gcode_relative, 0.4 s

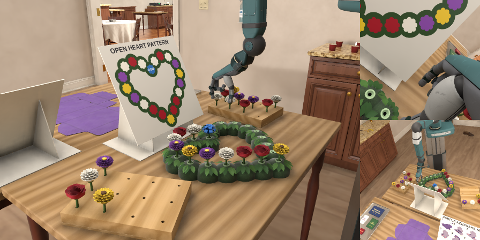R 444 -258 140, 0 1 -100, 81 -59 0, 42, tips 15 7 124, 15 86 125, 6 44 74. Camera 490 875 506, 9 -92 -38, -100 -9 -1

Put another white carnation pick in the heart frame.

G91 G1 X-23.4 Y-84.1 Z-1.3 A0.0 B-0.2 C-9.1 S42.5
